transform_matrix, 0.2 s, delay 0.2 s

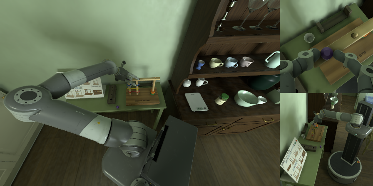R 384 -438 1075, -5 -59 -81, -100 8 1, 25, tips 0 -25 175, 30 101 174, 0 24 178, -30 103 174. Base. Head -62 52. Camera -24 89 1693, 29 -54 -79, -88 -47 0
matrix: -0.058 -0.997 -0.050 0.384 -0.806 0.076 -0.587 -0.438 0.589 0.007 -0.808 1.075; gripper: 0.025; thumb: 0.000 -0.025 0.175; index: 0.030 0.101 0.174; middle: 0.000 0.024 0.178; ring: -0.030 0.103 0.174
base: 0.000 0.000 0.000
head: -1.082 0.909

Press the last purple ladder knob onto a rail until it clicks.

matrix: -0.058 -0.997 -0.050 0.383 -0.805 0.076 -0.588 -0.355 0.590 0.006 -0.807 1.070; gripper: 0.044; thumb: 0.000 -0.034 0.175; index: 0.030 0.123 0.158; middle: 0.000 0.032 0.178; ring: -0.030 0.121 0.160
head: -1.081 0.909
